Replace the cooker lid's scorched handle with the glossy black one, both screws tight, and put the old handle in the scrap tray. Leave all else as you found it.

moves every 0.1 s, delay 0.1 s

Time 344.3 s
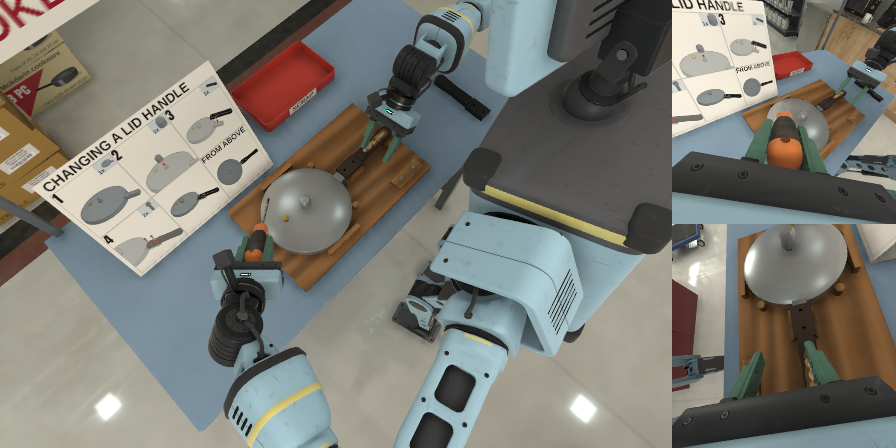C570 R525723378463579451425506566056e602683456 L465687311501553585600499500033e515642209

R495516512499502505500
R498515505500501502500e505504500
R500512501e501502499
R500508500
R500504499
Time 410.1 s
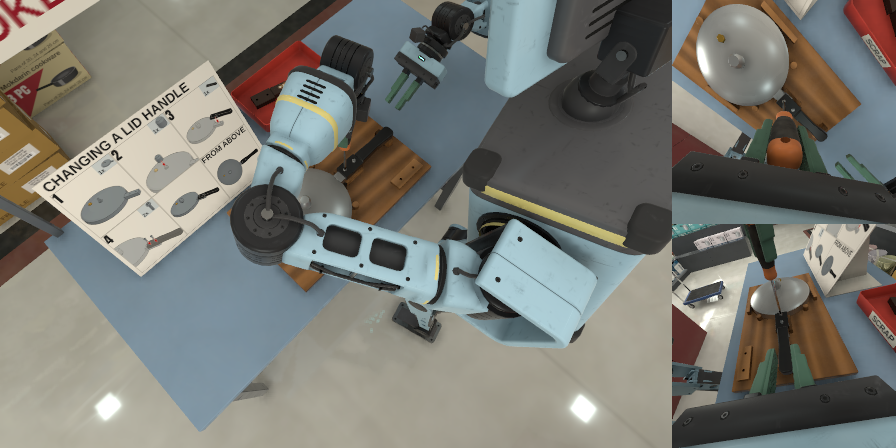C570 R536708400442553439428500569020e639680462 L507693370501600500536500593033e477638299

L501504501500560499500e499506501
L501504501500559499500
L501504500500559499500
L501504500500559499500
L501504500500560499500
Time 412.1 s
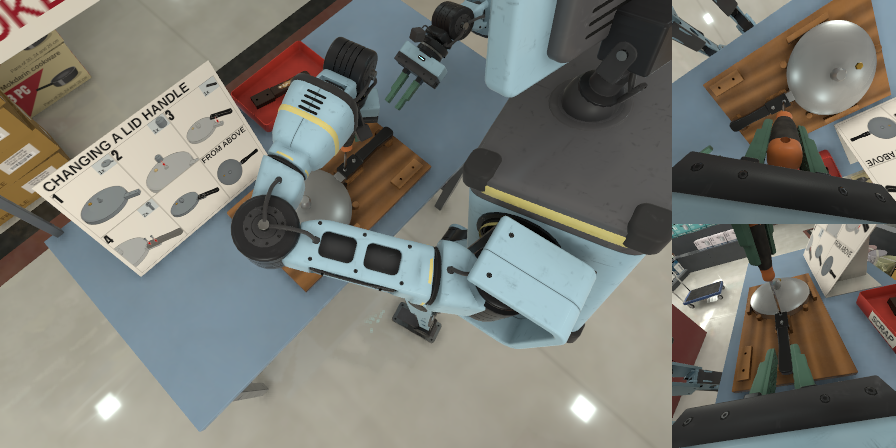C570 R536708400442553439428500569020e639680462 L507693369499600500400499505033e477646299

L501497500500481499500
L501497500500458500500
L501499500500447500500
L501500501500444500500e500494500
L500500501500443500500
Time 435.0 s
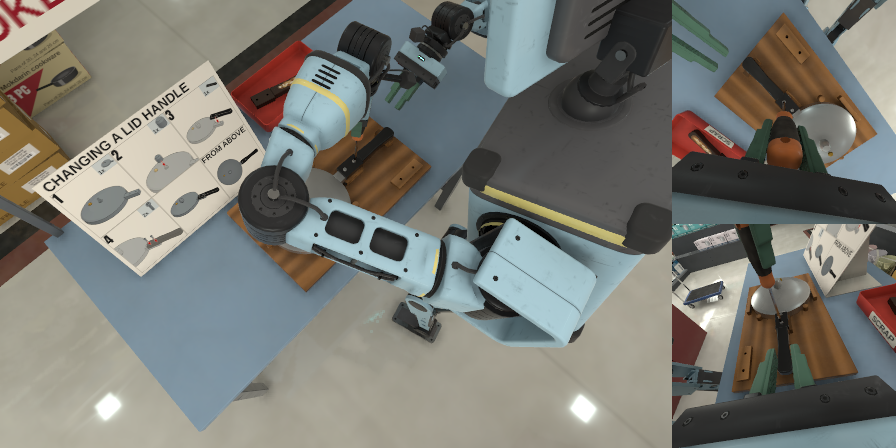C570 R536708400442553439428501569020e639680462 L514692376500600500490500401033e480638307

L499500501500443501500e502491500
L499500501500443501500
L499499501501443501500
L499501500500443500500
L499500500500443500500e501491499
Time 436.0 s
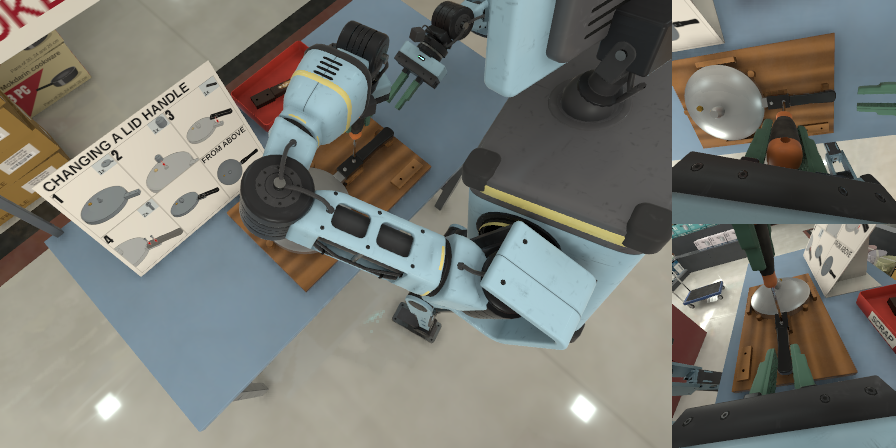C570 R536708400442553439428500569020e639680462 L513691376500600500587500550033e481631307

L499500499500444501500
L500499499500444501500
L501502499500460500500
L500506499500484500500
L500506500
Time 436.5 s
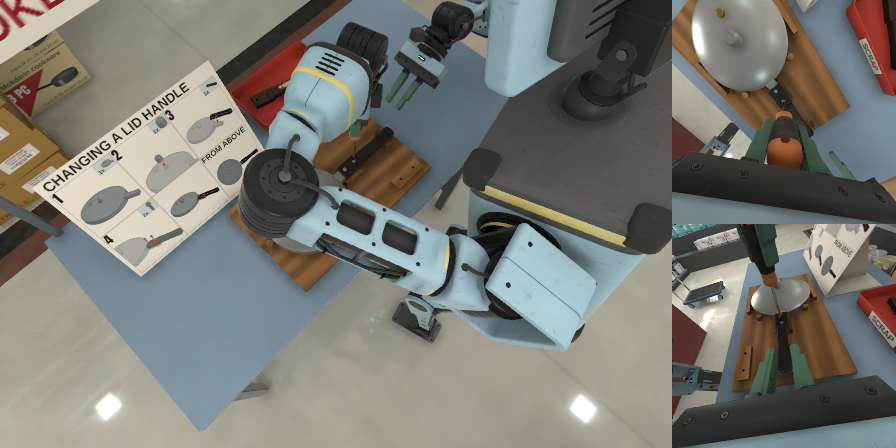C570 R536708400442553439428500569020e639680462 L513692376500600500506500600033e482626306

hold
hold
L500503500500525500500
L500504501500550500500
L500504501500558499500e498509501
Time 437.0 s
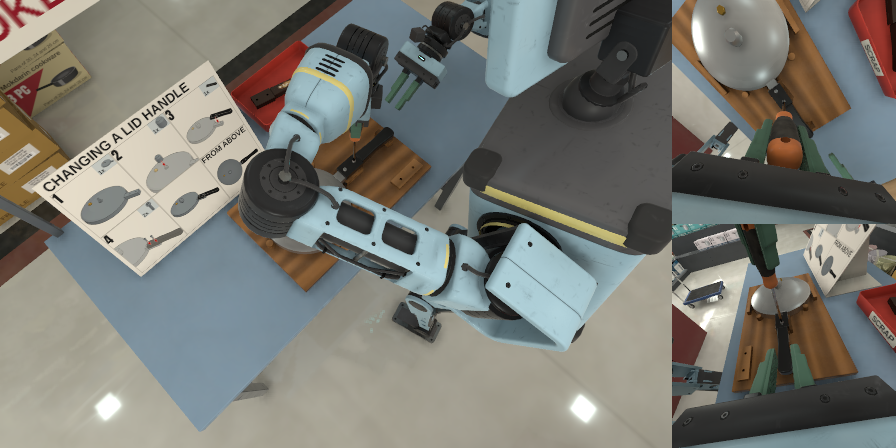C570 R536708400442553439428500569020e639680462 L513693376500600500518500598033e482627306

L500504501500559499500
L500504501500560499500
L500504501500560499500
L501504501501559499500
L501504500501559499500e498507499
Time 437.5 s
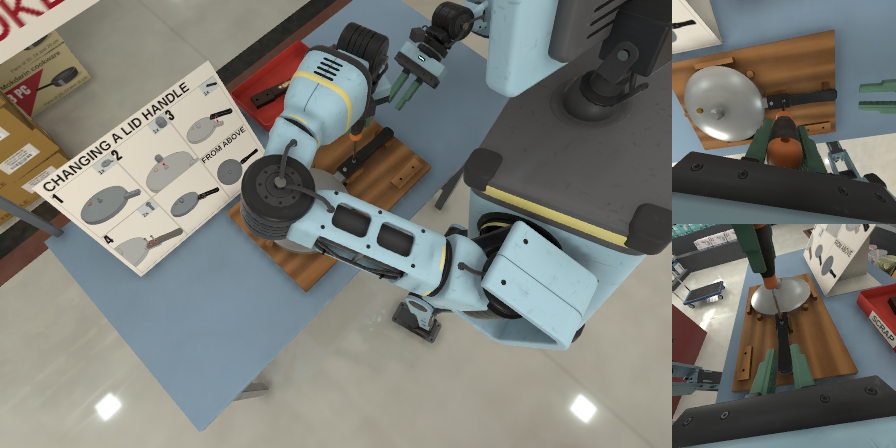C570 R536708400442553439428501569020e639680462 L513693376500600499596500527033e481632307

L501504500501560499500
L501504501501560499500
L501504501500560499500
L501504500500559499500
L501504500501559498500e498507497
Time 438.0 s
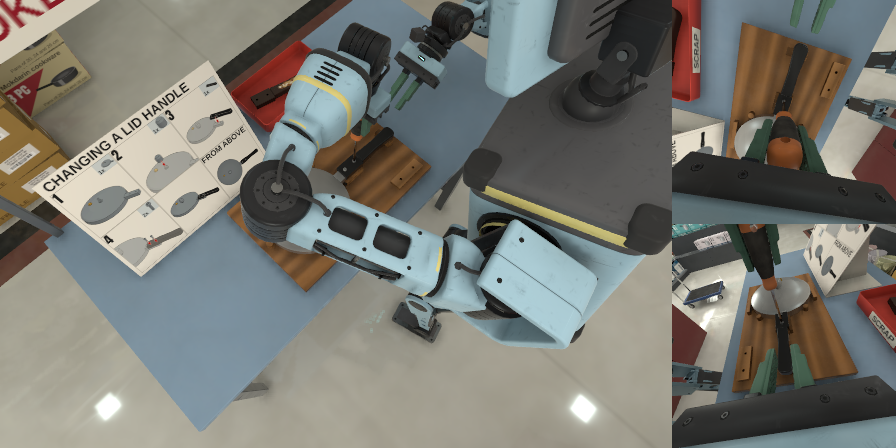C570 R536708400442553439428500569020e639680462 L513693376499600499566500425033e480636308

L500504500501560498500
L501504500500559498500
L501504500500559498500
L500504499500559498500
L500504499500557498500e498506497
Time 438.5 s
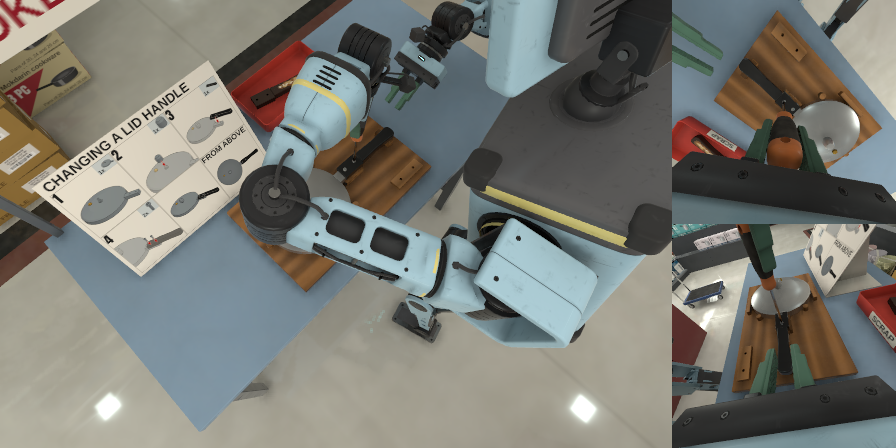C570 R536708400442553439428500569020e639680462 L513693376499600499462499407033e480639307

L500504499500557498500e498505498
L500504499500557499500e499507499
L500504500500557499500e499508499
L500504500500555499500e499506499
L500501500500535499500
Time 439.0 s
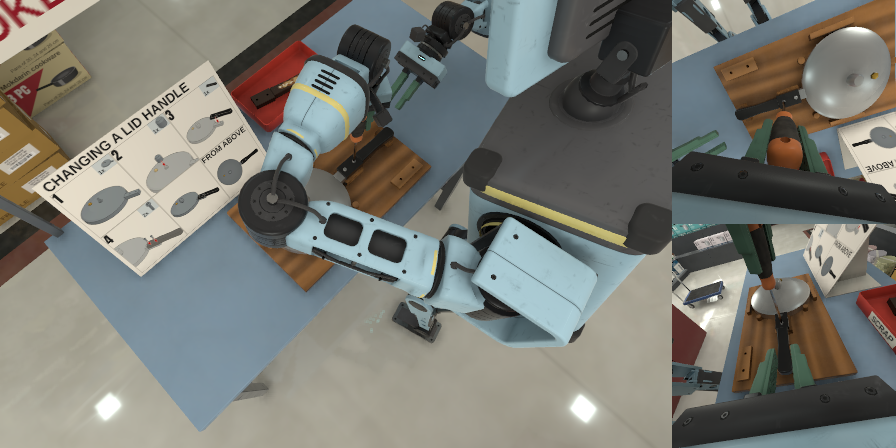C570 R536708400442553439428500569020e639680462 L513693375499600500401499489033e479641307

L500498500500507499500
L501496500500479499500
L502497500500457500500
L501499500500446501500
L501500501500443500500e501493500
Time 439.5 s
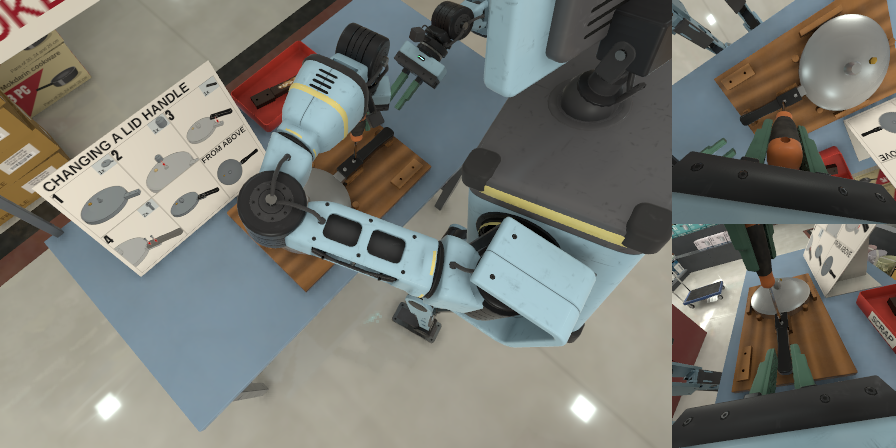C570 R536708400442553439428500569020e639680462 L513692375500600500401500484033e479641307

L501500501500443500500
L500500501500443500500
L500500501500443500500
L500500501500443501500
L500500501500443501500e501491500
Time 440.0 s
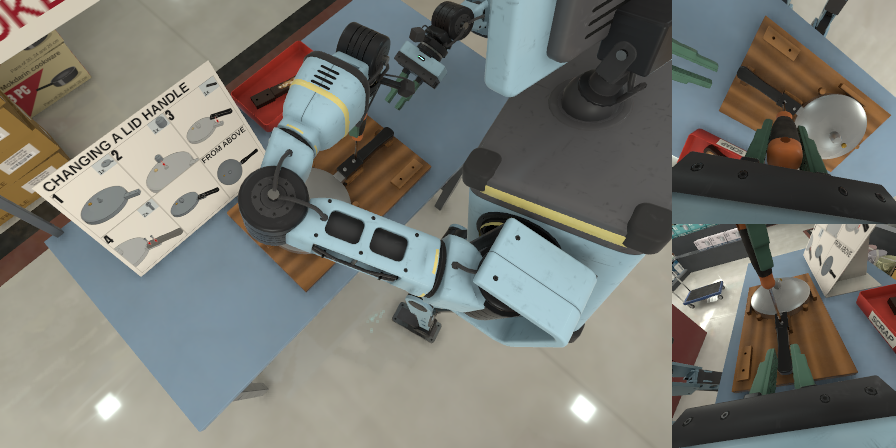C570 R536708400442553439428500569020e639680462 L513692376501600500469500405033e480639307

L500500501500443501500
L499500501500443500500
L499499501501443500500
L499500500500443501500e502491499
L499500500500443501500
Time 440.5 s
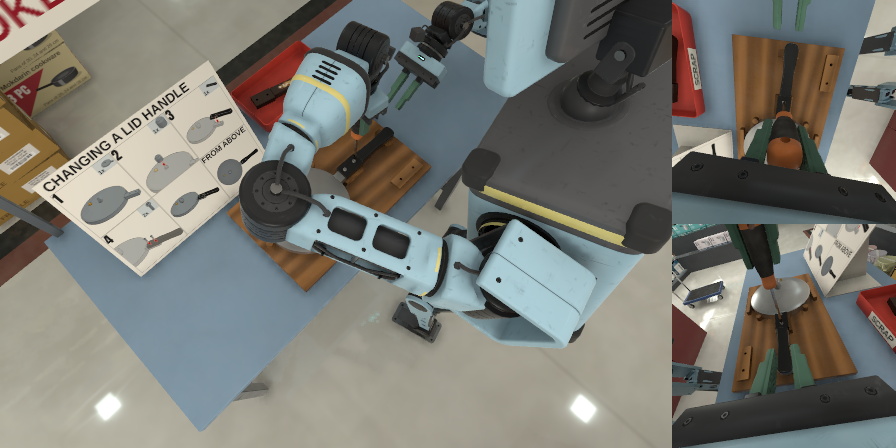C570 R536708400442553439428500569020e639680462 L513692376501600500570500429033e480635307

L499500500500443501500
L499501499500443500500
L499499500500443500500e502490499
L499499500500443501500
L499500499500443501500
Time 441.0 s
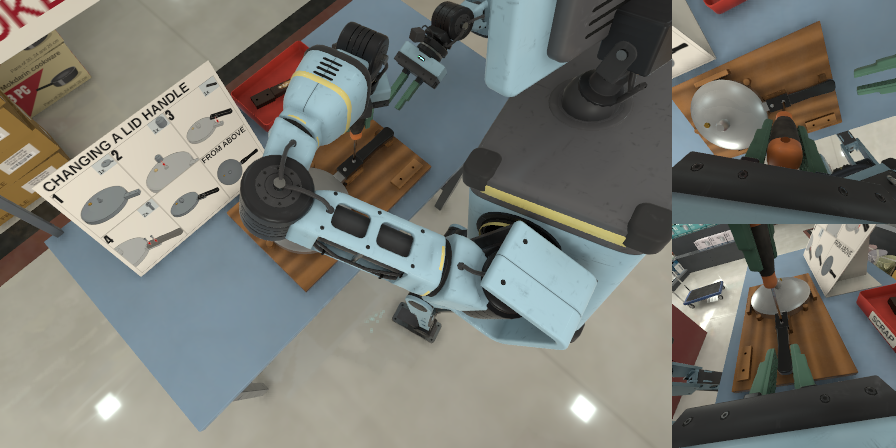C570 R536708400442553439428501569020e639680462 L513692376500600500596500530033e481630307

L499500499500443501500
L499500499500443500500e503489499
L500500499500444500500
L500502499500461501500
L500506500500484501500
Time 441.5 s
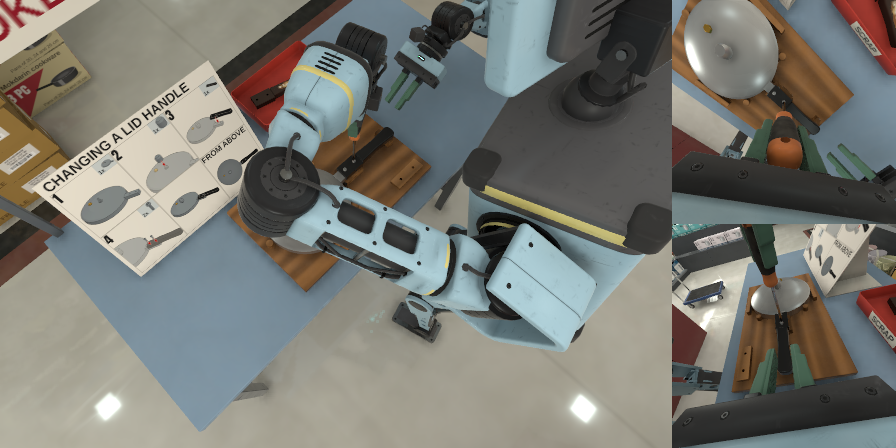C570 R536708400442553439428500569020e639680462 L512692376500600500518500598033e483625306

L500506500
hold
L499504500500500500500
hold
L500504500500501500500
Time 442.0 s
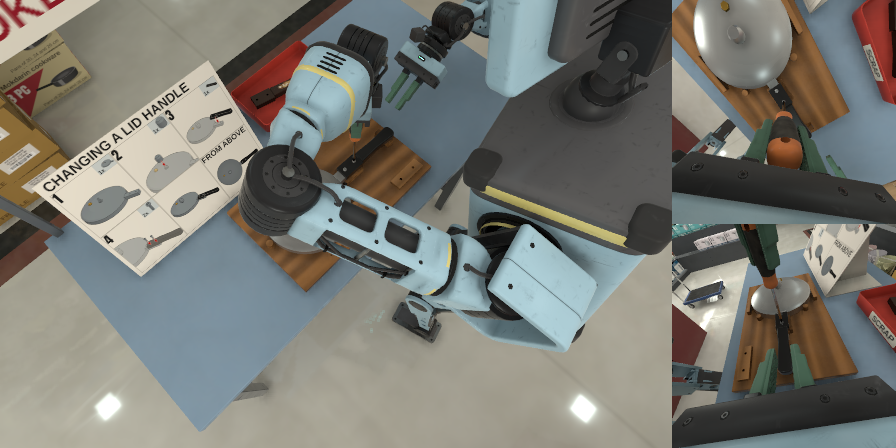C570 R536708400442553439428500569020e639680462 L513693376500600500503500600033e483625306

L500504500500518500500
L500504501500542500500
L500504501500556500500
L500504501500559499500e497510500
L500504501500560499500e497509499
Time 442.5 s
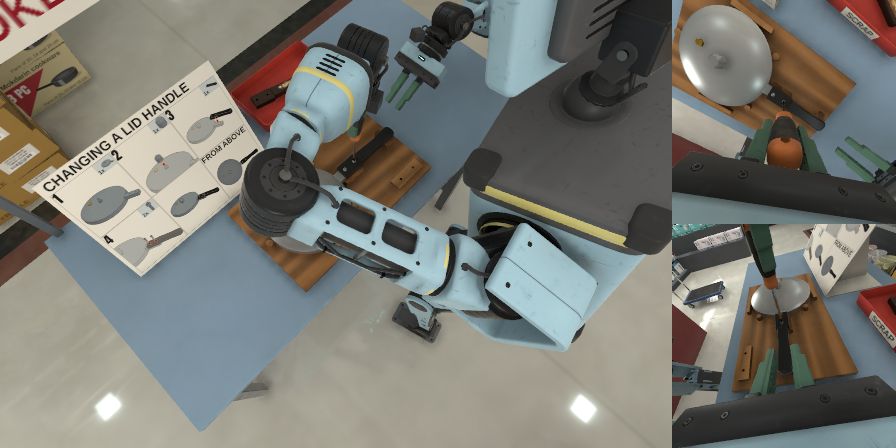C570 R536708400442553439428500569020e639680462 L513693376500600499552501585033e482628307

L500504501500560499500e497510499
L500504501501559499500e497511499
L500504501501559499500e497510499
L501504501501560499500
L501504500501560499500
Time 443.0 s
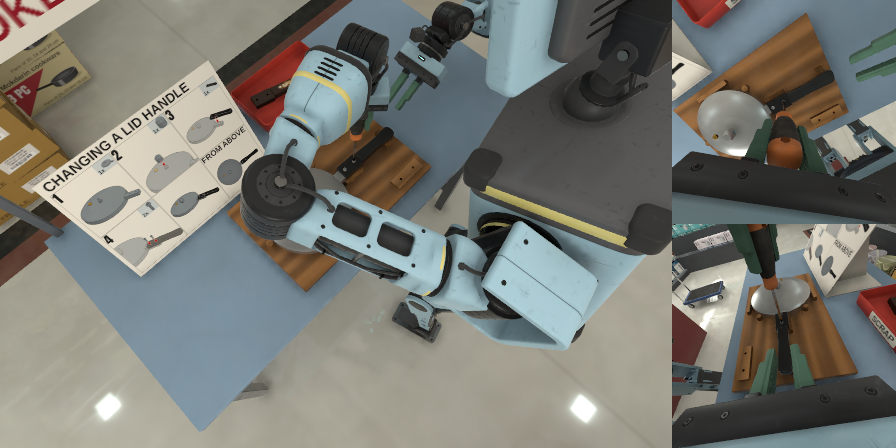C570 R536708400442553439428501569020e639680462 L513693376500600499600500490033e481632307

L501504500501560499500
L501504500501559499500
L501504500500559498500e498507498
L500504500500560498500e498506498
L501504500500560498500e498508498
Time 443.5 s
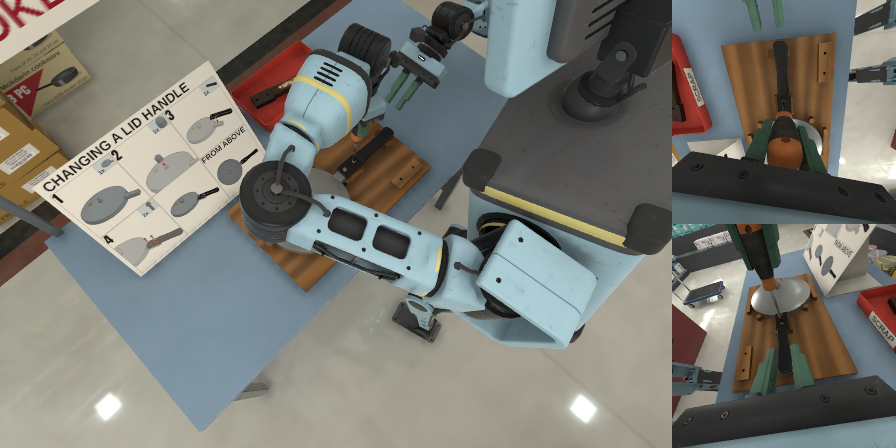C570 R536708400442553439428500569020e639680462 L513693376500600499534499406033e480636307

L501504499501559498500
L501504499501559498500
L500504499500560498500
L500504500500559498500
L500504500500557498500e499506499
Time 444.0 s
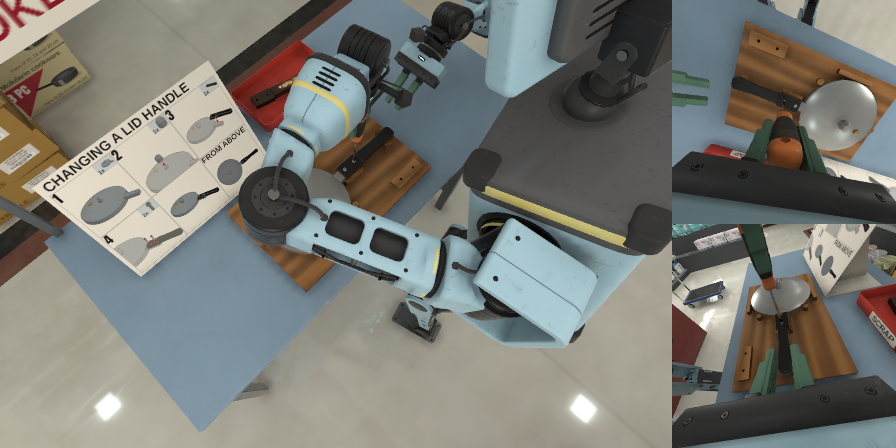C570 R536708400442553439428500569020e639680462 L513693375500600500430499428033e479639307

L500504500500557499500e499504499
L500504499500557499500e499506499
L500502500500541499500
L500498500500513499500
L501497500500484499500
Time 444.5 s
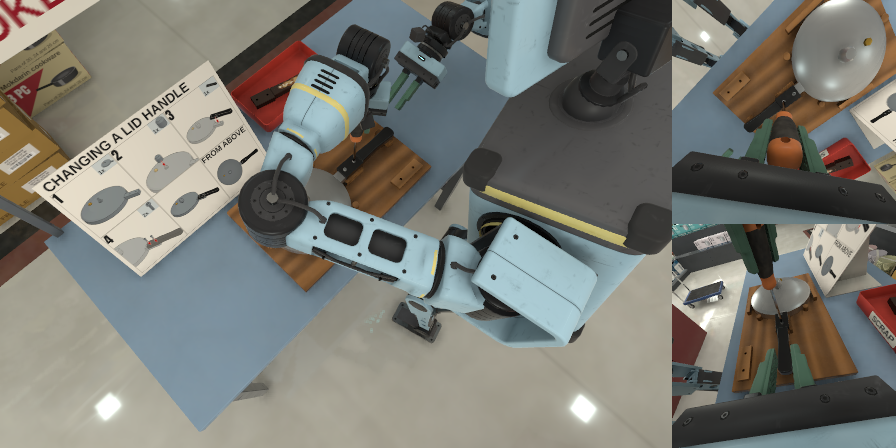C570 R536708400442553439428500569020e639680462 L513693375499600500402500517033e479641307

L501497500500460500500
L501499500500447500500
L501500500500444500500e501493500
L500500500500443501500
L501499501500443501500
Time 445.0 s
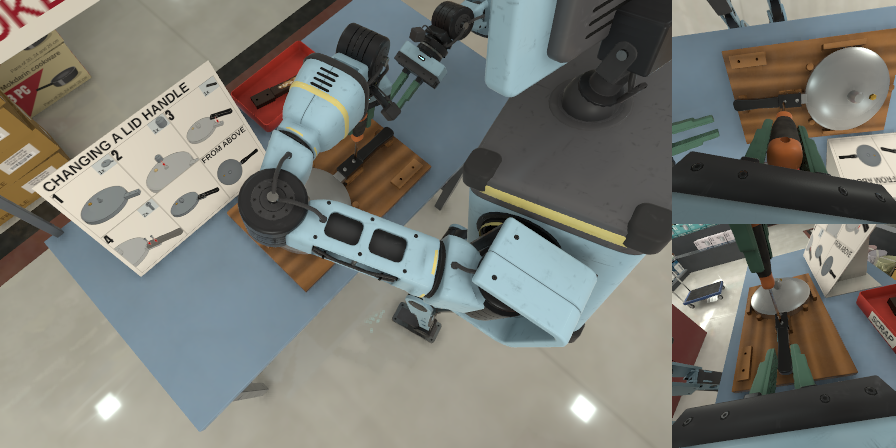C570 R536708400442553439428500569020e639680462 L513692375501600499415500448033e479639307

L501500501500443500500
L500500501500443500500e501492500
L500500501500443501500
L500500501501443501500
L499500501501443501500
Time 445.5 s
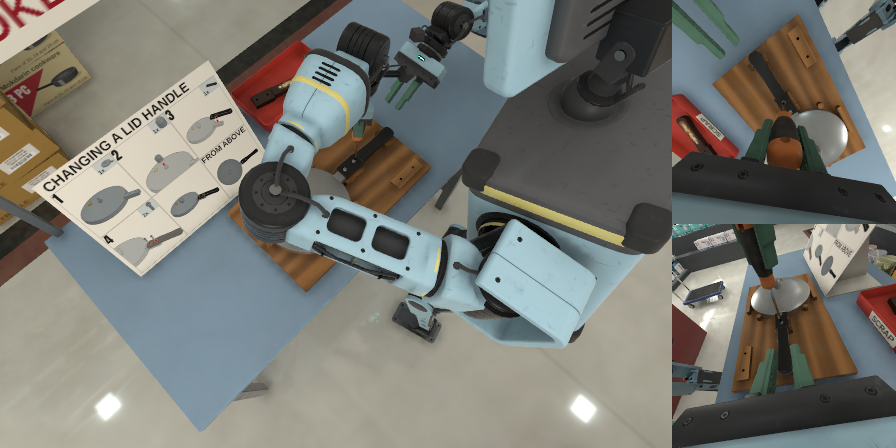C570 R536708400442553439428500569020e639680462 L513692376500600499507499400033e480636307

L499500501500444500500e502492500
L499500501500443500500
L499499501500443500500
L499500500500443501500
L499500500500443501500e503490501
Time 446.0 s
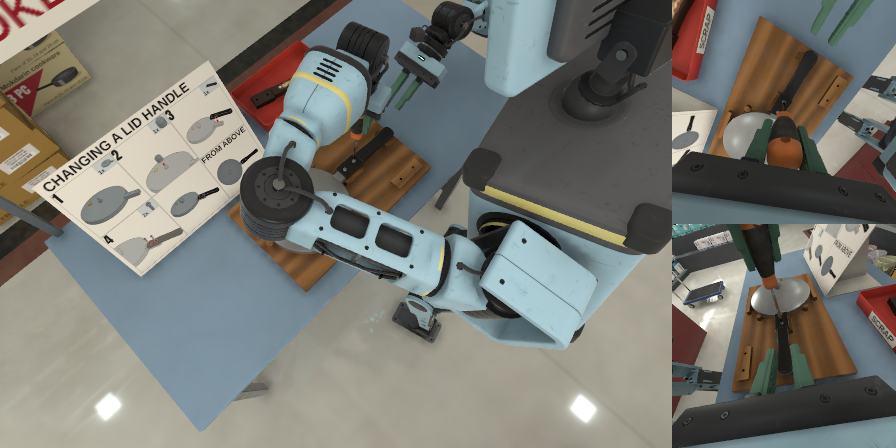C570 R536708400442553439428500569020e639680462 L513692376501600500592499461033e481632307

L499500500500443501500
L499500499500443500500
L499500499500443500500
L499500499500443501500e503488499
L500499499500443501500
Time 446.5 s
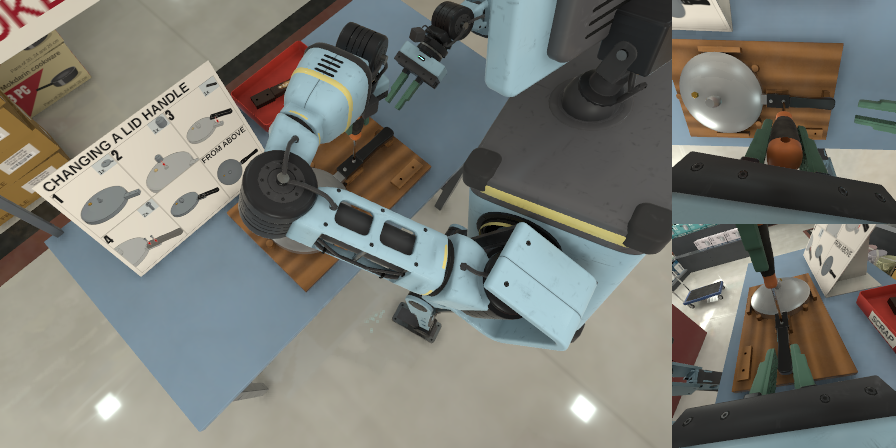C570 R536708400442553439428500569020e639680462 L512692376500600500577500564033e482628306

L500499499500443501500
L500502499500456500500
L500506499500479500500
L500506500
hold
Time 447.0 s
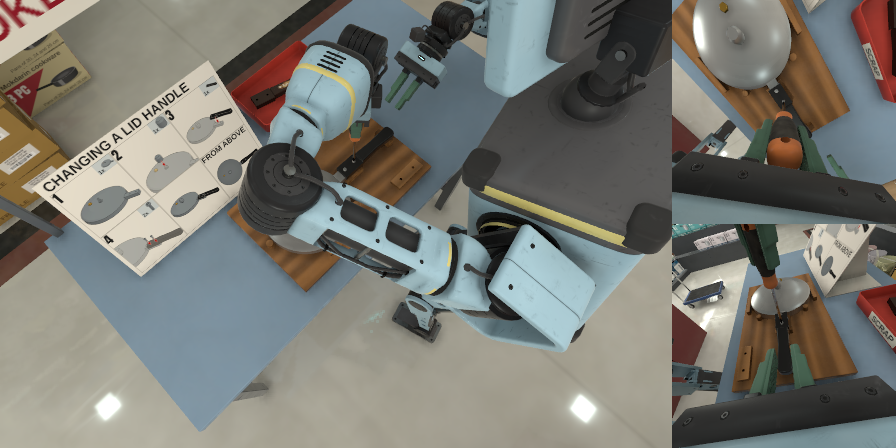C570 R536708400442553439428500569020e639680462 L513693376500600500504500600033e483624306

L499505500
hold
hold
L499504500500525500500
L499504501500550500500e498508501
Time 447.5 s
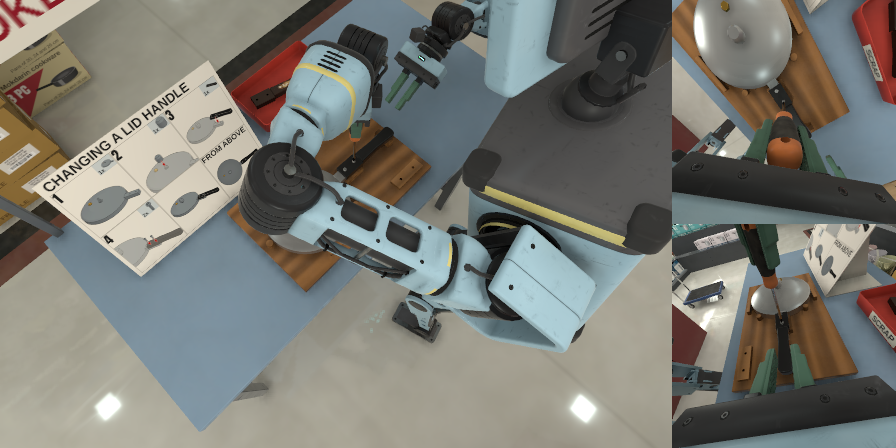C570 R536708400442553439428500569020e639680462 L513693376500600500508500600033e483624307

L500503501500559500500e498508501
L500503501500559500500
L500503501500559499500
L500503501500560499500
L500503501501560499500e497509499
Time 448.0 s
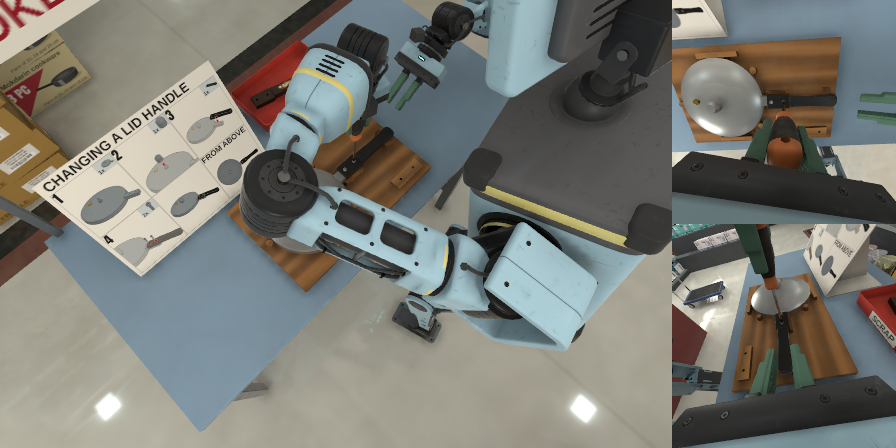C570 R536708400442553439428501569020e639680462 L513693376500600499593500538033e482628307

L501503501501559499500
L501503501501559499500
L501503501501560499500
L501503500501559499500e498509498
L501503500501559499500
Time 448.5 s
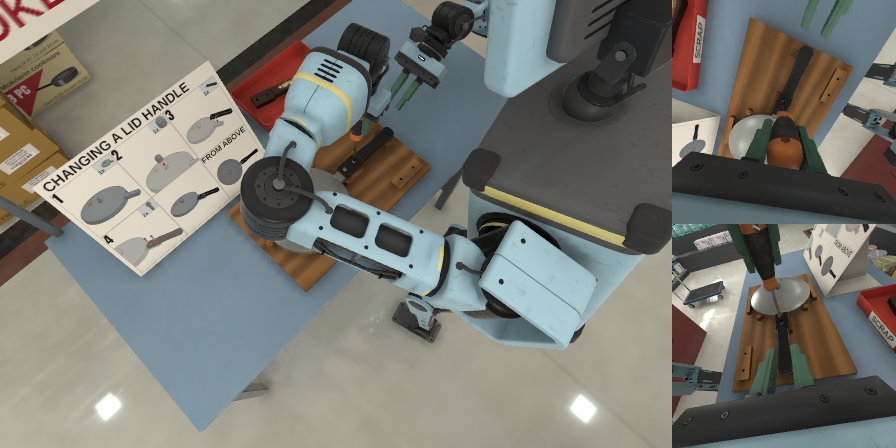C570 R536708400442553439428500569020e639680462 L513693376500600499574500433033e481633307

L501503500501560498500
L500503500500559498500
L500503500500559498500e498507499
L501503500500560498500
L501503499500559498500
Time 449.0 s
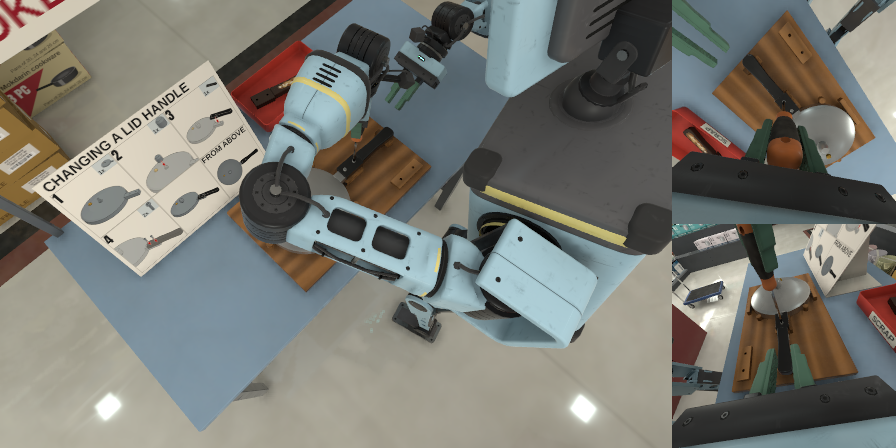C570 R536708400442553439428501569020e639680462 L513693376500600499473499404033e480637307

L500503499500559498500
L500503499500558498500e498506497
L500503499500557498500
L500503500500557499500
L500503500500555499500
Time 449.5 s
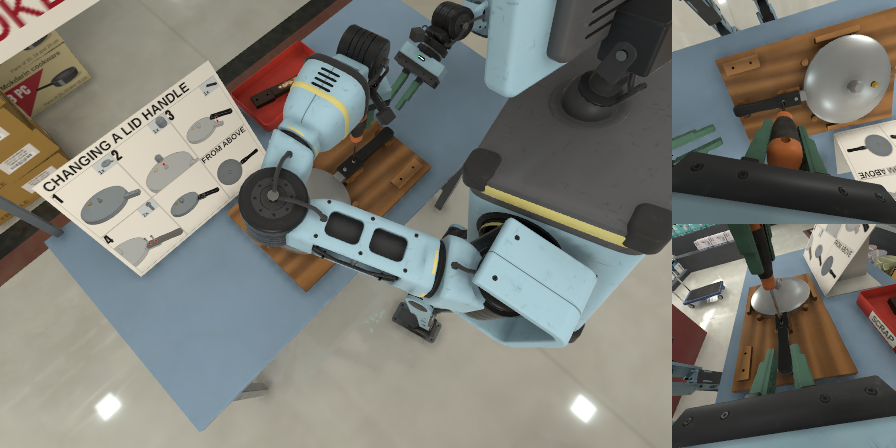C570 R536708400442553439428500569020e639680462 L513693375500600499402500480033e479640307

L500500500500533499500
L500497500500504499500
L500496500500476499500e501493499
L501497500500455500500
L501499500500445500500
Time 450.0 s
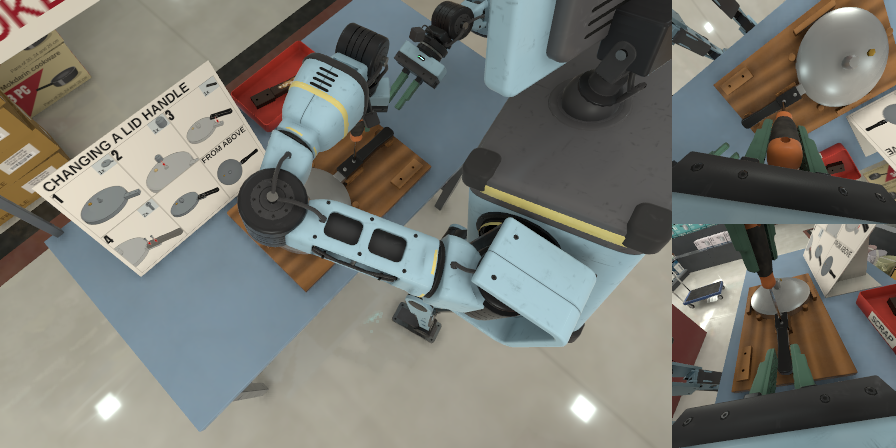C570 R536708400442553439428500569020e639680462 L513692375500600499400500493033e479640307

L501500500500443500500
L500500501500443501500e501493500
L501500501500443501500
L501500501500443500500
L500500501500443500500e501493500
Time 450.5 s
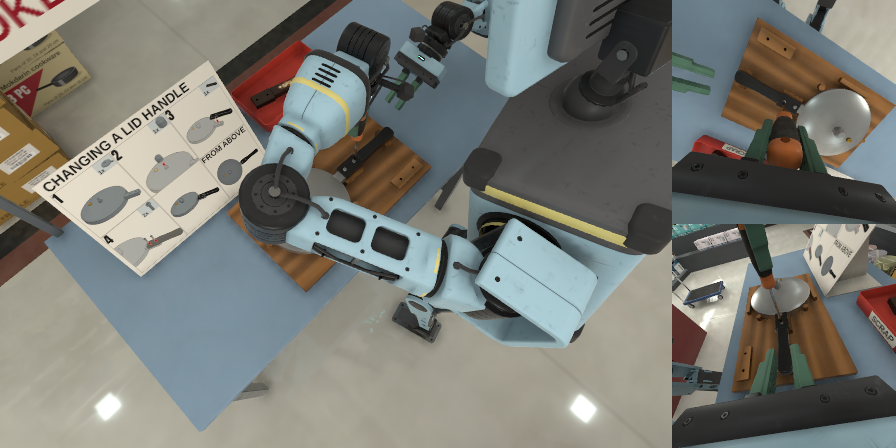C570 R536708400442553439428500569020e639680462 L513692376501600500460500408033e480637307

L499500501500443501500
L500499501500443501500
L500500501500443501500
L499500501500443501500e502490500
L499500501501443500500
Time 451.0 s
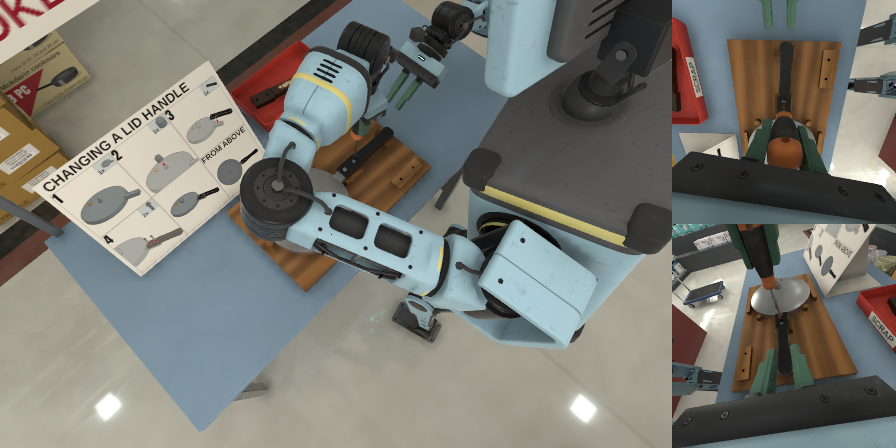C570 R536708400442553439428500569020e639680462 L513692376500600500563500423033e480634307

L499500500501443501500
L499499500500443501500
L499500500500443500500e503489500
L499500500500443500500
L499500499500443501500
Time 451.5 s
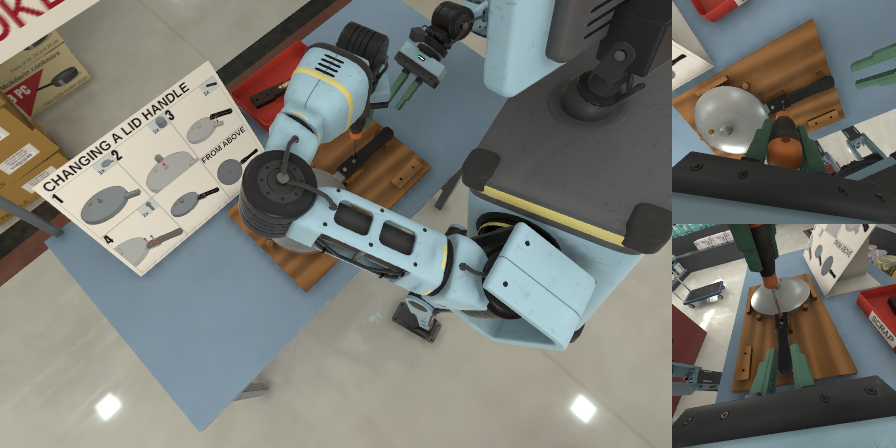C570 R536708400442553439428500569020e639680462 L513692376500600500598500521033e482628307

L499499499500443501500
L499500499500443500500e504489500
L499500499500443500500
L500500499500445501500
L500503499500463501500
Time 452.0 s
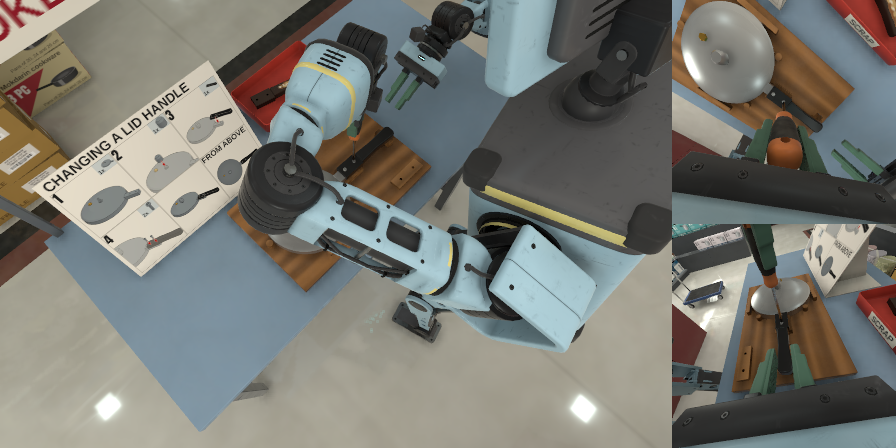C570 R536708400442553439428500569020e639680462 L512692376500600500527500596033e483623306

L500505500500486500500
L500505500500497500500
L499504500
hold
hold
L499503500500525500500
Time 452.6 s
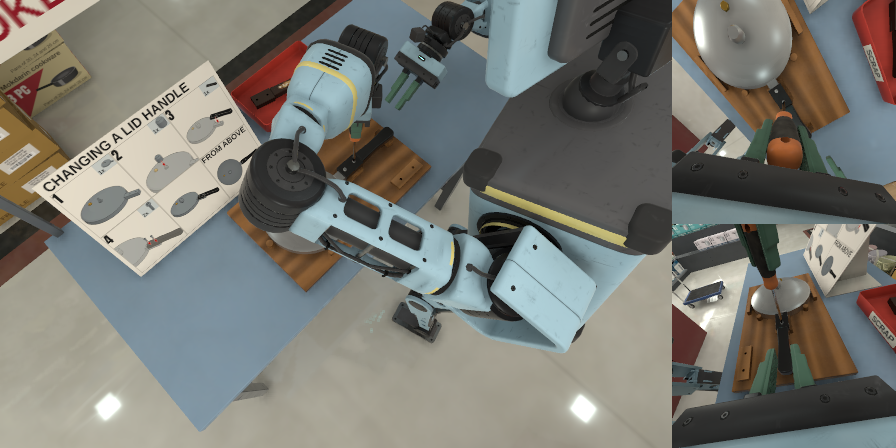C570 R536708400442553439428500569020e639680462 L513693376500600500503500600033e484622307

L499503501500550500500
L500503501500559500500e496511500
L500503501500560500500
L500503501501560499500
L500503501501559499500e497509499
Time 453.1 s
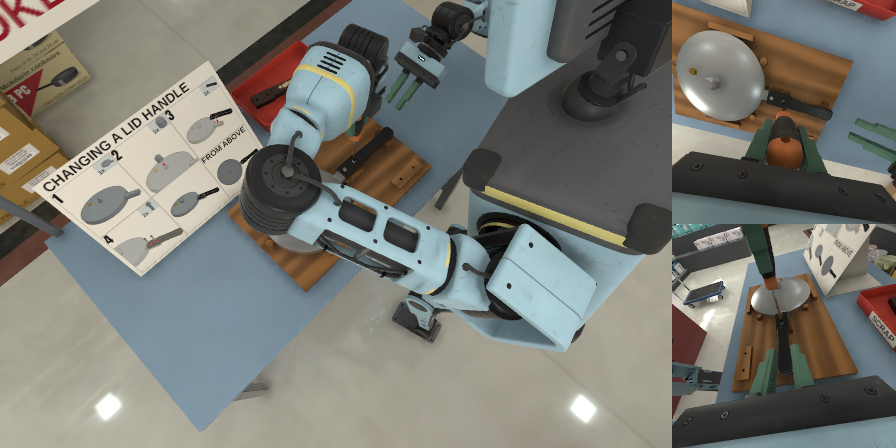C570 R536708400442553439428500569020e639680462 L513693376500600499575501566033e482626307

L500503501501559499500
L501503501501560499500
L501503501501559499500
L501503501501559499500e498509500
L501503501501560499500
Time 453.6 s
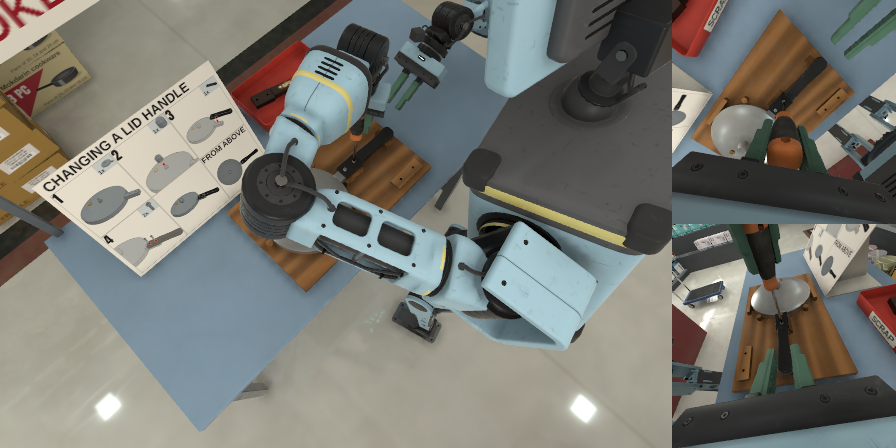C570 R536708400442553439428500569020e639680462 L513693376500600499592500462033e481631307

L501503500501560499500
L501503500501561499500
L501503500501558498500e498508498
L500503500501544498500
L501503500501529499500
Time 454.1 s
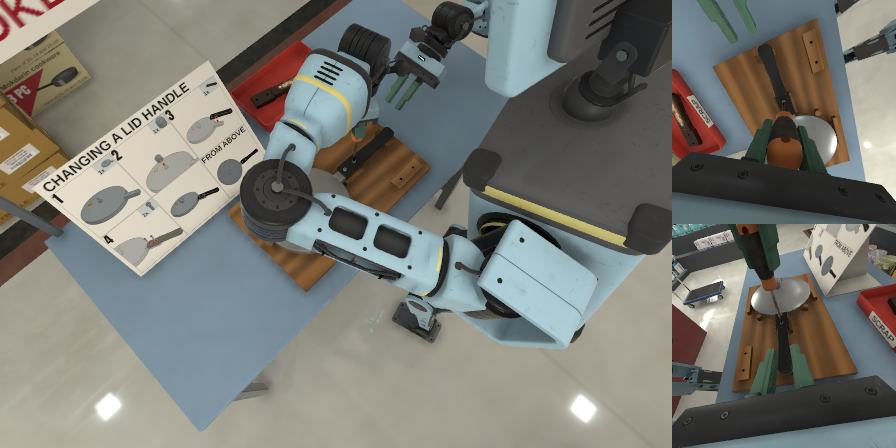C570 R536708400442553439428500569020e639680462 L513693376500600499509499400033e480635307

L501503501501523499500
L501503501500523499500
L501503500500523499500
L501503500501522499500
L500503500501522499500
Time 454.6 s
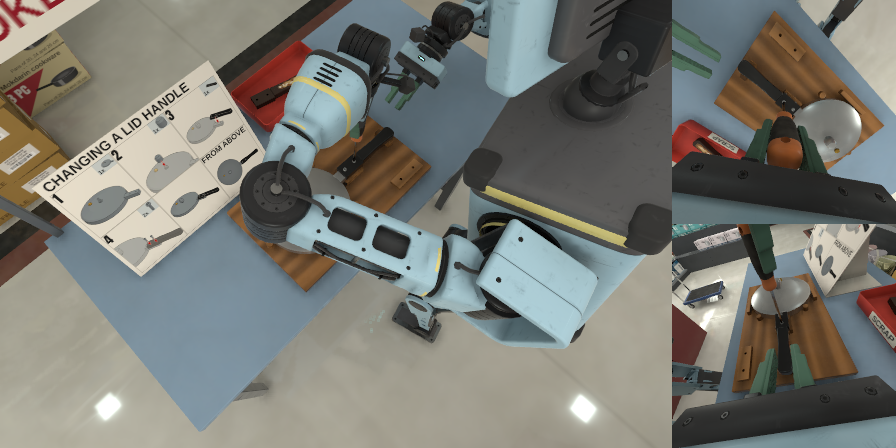C570 R536708400442553439428500569020e639680462 L513693376500600499466499406033e480636307

L500503500501523499500
L501503500500523499500
L500500501500493500500
hold
hold
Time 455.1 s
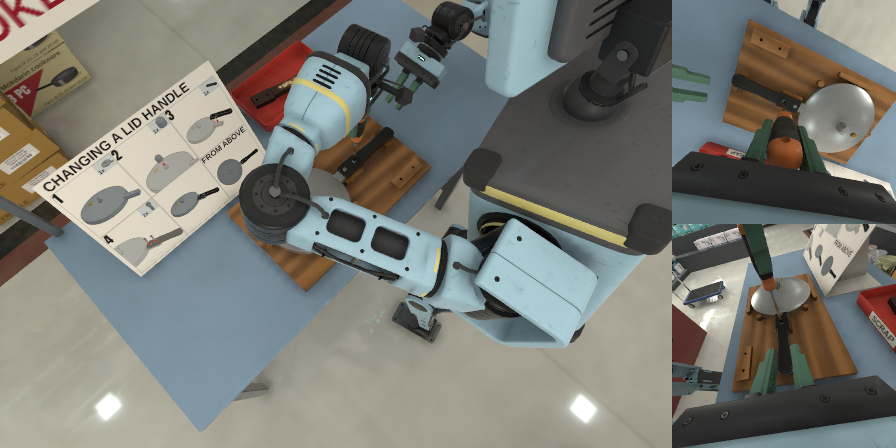C570 R536708400442553439428500569020e639680462 L513693376500600499449499414033e480638307

hold
L500500500
hold
L499500499501500500500
L499498499
L499495499501500500500
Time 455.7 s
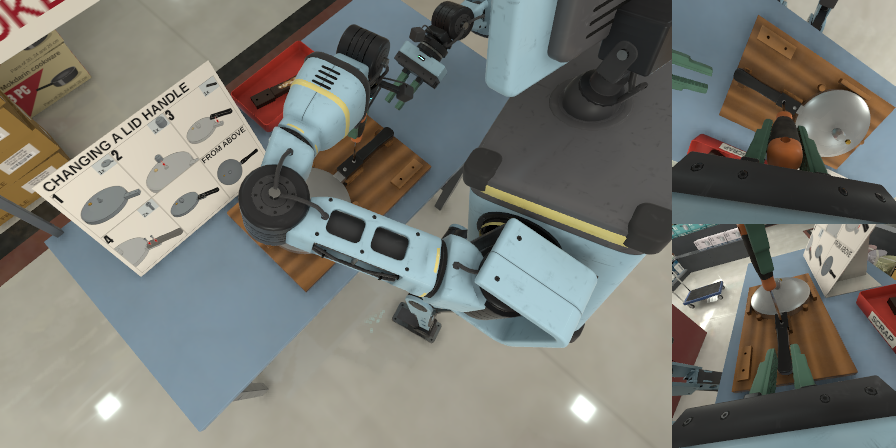C570 R536708400442553439428500569020e639680462 L513693375500600500453500412033e480638307

L500494500
hold
hold
hold
R498496501500499500500 L500497500500499499500
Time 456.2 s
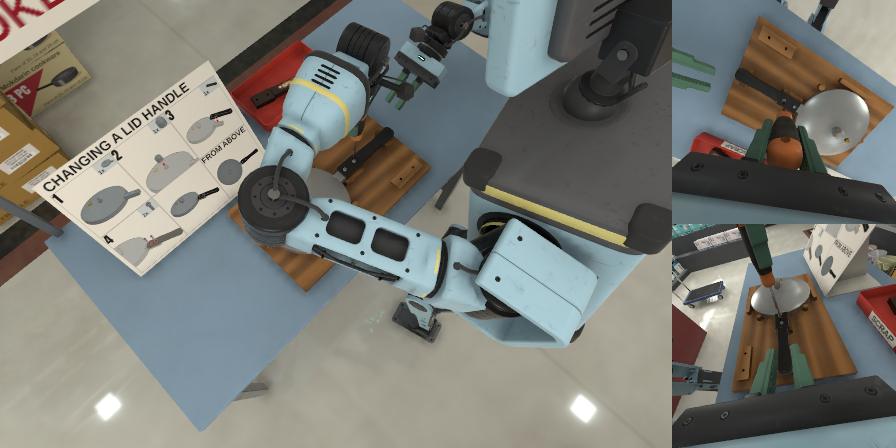C570 R536708400442553439428500569020e639680462 L513691375500600500452500412033e480637306

R495490503501498501505 L500493499501498498500
R491482505502497502500 L498487498503495494500
R486474506502496502528 L497484497505491489500
R480466507501495503500 L495485496508484482500
R476461506500495503500 L492486496511478476500e491516458
